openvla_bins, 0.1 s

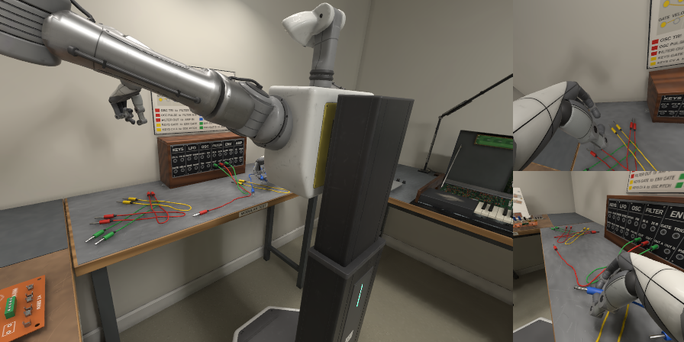R 27 39 1107, -11 97 -23, -99 -9 9, 0, tips 18 39 122, 20 63 124, 7 48 68, -11 46 60. L -405 -159 769, 4 84 54, 93 17 -33, 5, tips 17 -35 122, 19 -66 123, 7 -47 80, -11 -43 71. Base. Camera 451, 6 -95 -32

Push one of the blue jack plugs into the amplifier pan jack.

126 122 130 127 147 134 0 128 130 127 128 126 127 128 128 128 128 128 128 128 128 128 128 128 128 12 128 128 128 128 128 128 128 128 128 128 128 128 128 128 128
